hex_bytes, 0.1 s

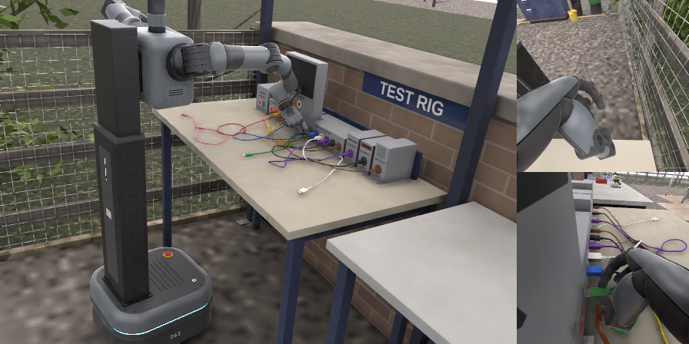R 252 692 1971, 51 85 10, 16 2 -99, 3, tips 13 32 108, 25 57 110, 6 46 63, -14 44 56. L -434 579 2242, -25 88 40, 64 -16 75, 18, tips 17 -22 108, 26 -70 109, 6 -44 75, -13 -40 67. Base. Camera 1568, 3 41 91, 100 -7 0

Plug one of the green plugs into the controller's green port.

7F97FE7F681180B80BFFF800800800800800800800800800800800800800800800800800800CF9800800800800800800800800800800800800800800800
